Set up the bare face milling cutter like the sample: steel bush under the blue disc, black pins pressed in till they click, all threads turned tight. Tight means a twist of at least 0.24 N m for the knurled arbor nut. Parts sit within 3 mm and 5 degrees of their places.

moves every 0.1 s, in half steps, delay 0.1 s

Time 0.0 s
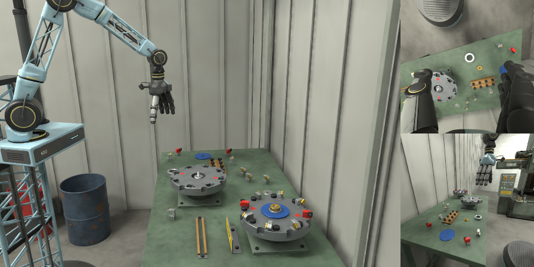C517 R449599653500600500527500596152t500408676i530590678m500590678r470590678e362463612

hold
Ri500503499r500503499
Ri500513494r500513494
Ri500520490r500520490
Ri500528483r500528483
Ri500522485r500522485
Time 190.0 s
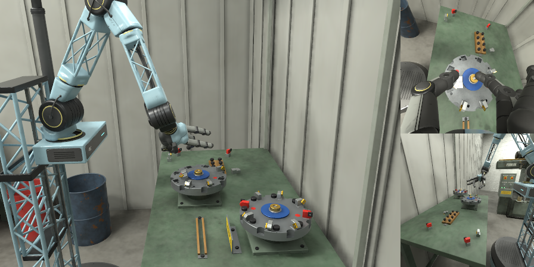C517 R478621587515570570597476503035t500469675i530624656m500528678r470623658e417470575

R506574501506480501500e562560442
R504556501502490500500
R500536502
R500520500
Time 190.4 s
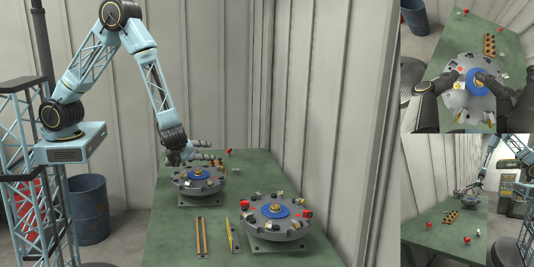C517 R479636587505567574596475515035t500469675i530624656m500528678r470623658e431484562

hold
hold
R498506502498502498500m500499500r500501499
R498514502496504497500t500501500m500497499
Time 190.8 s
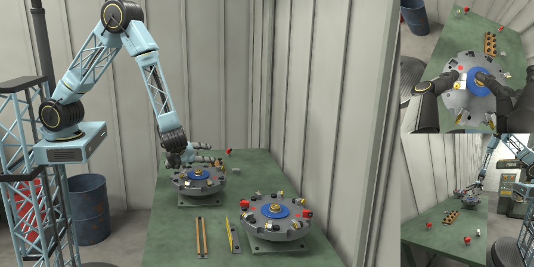C517 R479637587506567574596475515035t500469675i530624656m500528678r470623658e433485562

R498522502496504499500t500504499i500499502m500492498r500499501
R499528504496502499500t500501500i500500501m500501500r500502498
R500532502
R500532500t500499501m500504501
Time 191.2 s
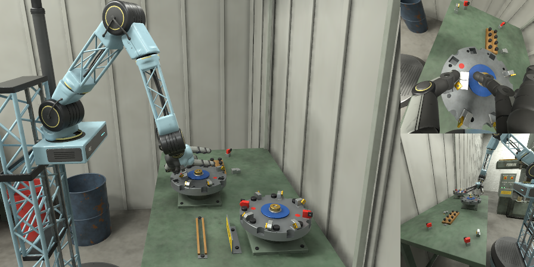C517 R479643588508569572596475514030t500471675i530625657m500525677r470622659e435487561

R500526500r500503497
R500518502t500501500m500499500r500502498
R500510500t500504500m500495500
R500506500t500504500
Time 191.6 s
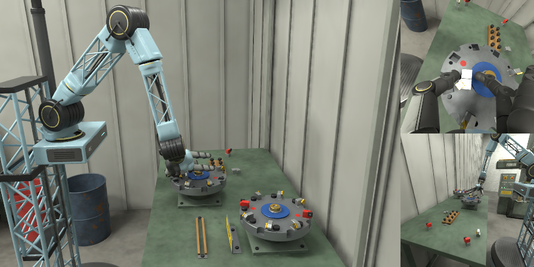C517 R478648588508568572596475514031t500472675i530624657m500526678r470622660e438491559

Rt500504500m500495500r500503497
R502504500t500504500m500495500
Rt500504501m500495500
Rt500500501m500501500
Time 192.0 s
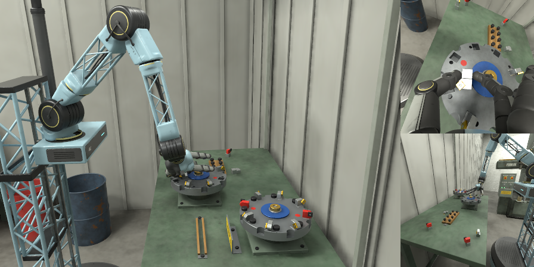C517 R478648588508569572596475514022t500476675i530624657m500521678r470621660e438491559

Rt500508497i500498501m500485494r500502498
Rt500518492i500495504m500469485r500499501
Rt500525488i500493506m500459478r500495504
Ri500492506r500493505
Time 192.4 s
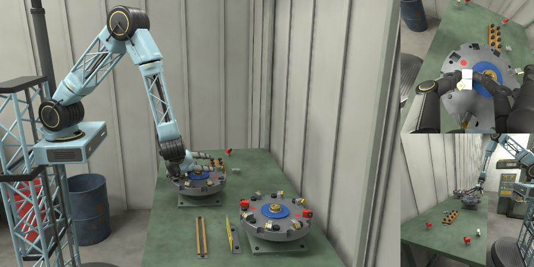C517 R478648588508569572596475514017t500478674i530620661m500519677r470618663e438491559

R500500500t500525489i500492506m500460479r500492506
R500496500t500520492i500492506m500467484r500492506
R500490500t500516494i500492505m500472488r500492505
R500482500496500499500t500510497i500492505m500480493r500493504
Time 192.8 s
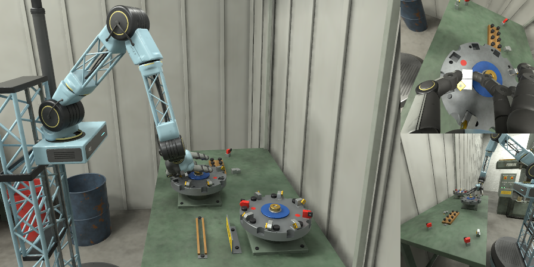C517 R478648588508569572596475514017t500478674i530612667m500519677r470610669e438491559

R500478502494500499500i500492505m500481493r500497502
R499480508488500500500t500512496i500492505m500479491r500495502
R500486512484502500500i500492504m500479491
R501488520476502499500t500515494i500496502m500475489r500498501
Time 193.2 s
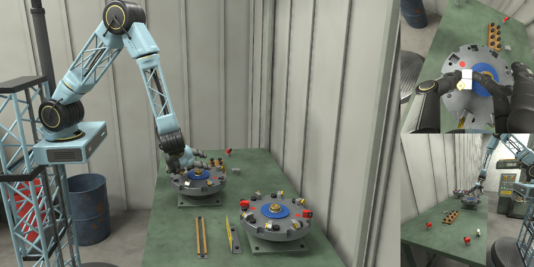C517 R479644589508573568596476515018t500478675i530602673m500519678r470603673e435486563

R503488525470502498500t500518493i500498501m500471487r500495502
R500488528466502497500t500521491i500497501m500467484e463456580
R502490529464502497500t500523490i500497501m500464481r500496502
R502492527464502497500t500526488m500461478r500497501
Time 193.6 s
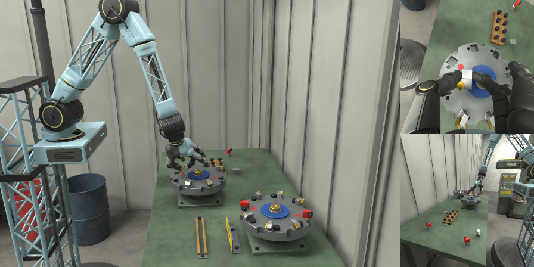C517 R479642594511588547596478519017t500478675i530596676m500519678r470597675e426476580

R503492525466502499500i500498500
R503492525466502499500e468478570
R504494527466502497500e470482569
R503498523470502498500e479490566
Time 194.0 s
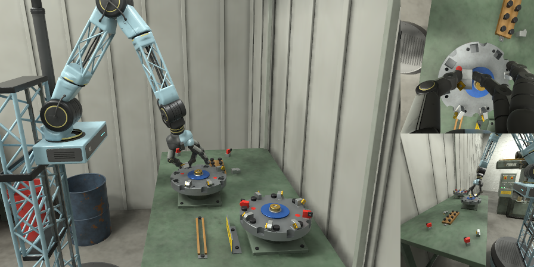C517 R480641598512596526596482522017t500478675i530594676m500519678r470595676e420472591

R504498517474500498500e485496565
R504498515476500499500e487498567
R504498515478502499500e489502569
R502500512480502499500
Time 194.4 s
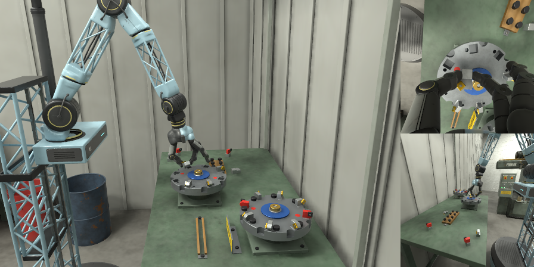C517 R481641602514599508596484525017t500478675i530594676m500519678r470595676e417470605

R503500510482500500500
R505500511482500500500
R504500513480502499500e487516579
R504502513478502497500
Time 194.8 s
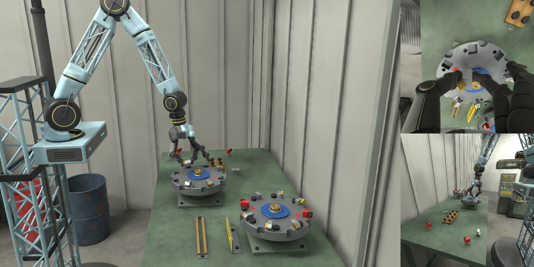C517 R482641604515599493596488526017t500478675i530594676m500519678r470595676e414472624

R507500511480500497500
R507500511480500499500e484528589
R506502513476502499500e481534596
R506502513474502498500e480542602
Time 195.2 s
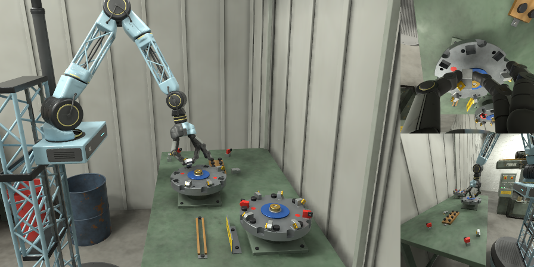C517 R483641606516597480596490527017t500478675i530594676m500519678r470595676e411476637

R508502515472502498500e475550608
R512504516470502498500e472564617
R512506516466502497500e469578625
R514506518464502497500e467588625
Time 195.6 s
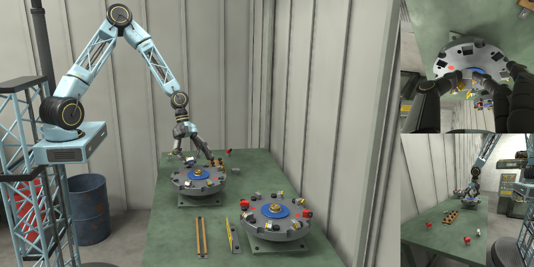C517 R485642609516591461596494527017t500478675i530594676m500519678r470595676e407486659

R514508518464502497500e469594613
R514510516464502497500e470600603
R514512516464502497500
R516512516464502497500
